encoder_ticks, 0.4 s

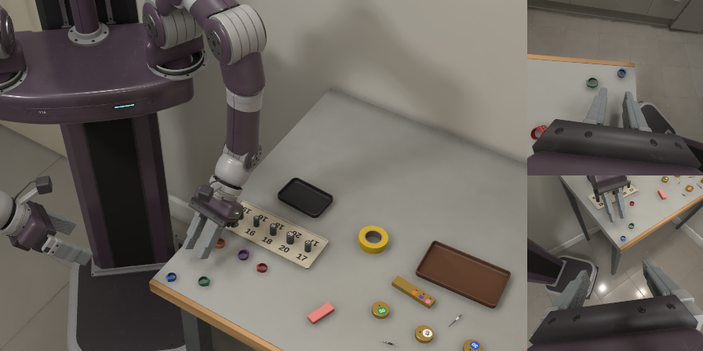R joints 0 49 4 108 63 49 9, 426 -37 145, -11 67 -73, 92 35 18, 94. L joints 26 32 58 95 112 43 -8, 387 191 42, 44 -49 -75, -74 -67 0, 30. Torso joints 811. Camera 1432 192 1283, -70 9 -71, 14 99 0
2045,2608,2098,3271,2768,2604,2156,94,2343,2416,2705,3133,3323,2537,1959,30,811

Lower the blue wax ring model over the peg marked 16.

2046,2608,2099,3272,2768,2604,2156,94,2321,2397,2704,3146,3338,2535,1971,30,811
